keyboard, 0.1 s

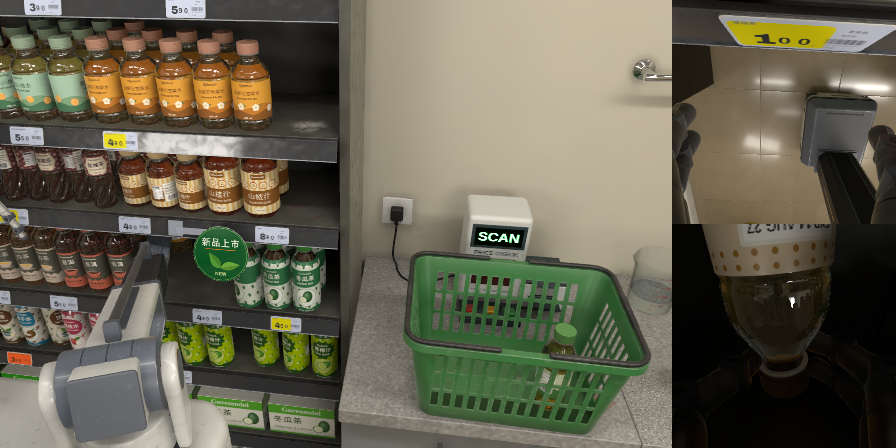R -473 727 1349, -7 -15 99, -100 0 -7, 29, tips 0 -23 145, 12 23 146, -12 24 147. L -816 676 1092, 0 100 0, 99 0 -15, 126, tips 0 75 145, 12 -74 147, -12 -74 147. Camera 915, 0 52 86, 100 1 0

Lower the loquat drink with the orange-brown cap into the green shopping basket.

R> d6 r2 s13 i1 e2 x15
